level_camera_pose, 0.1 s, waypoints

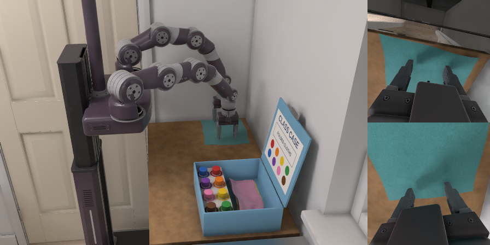R 201 979 1602, 0 100 -1, 100 0 9, 68. L 190 978 1776, 0 100 0, 100 0 9, 68. Base. Camera 1009, 0 49 87, 100 1 0
R550745651500600499600500509068 L548745694500600500600500509068 B500500500

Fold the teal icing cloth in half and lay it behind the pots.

R550749651500600499600500509068 L548748694500600500600500509068
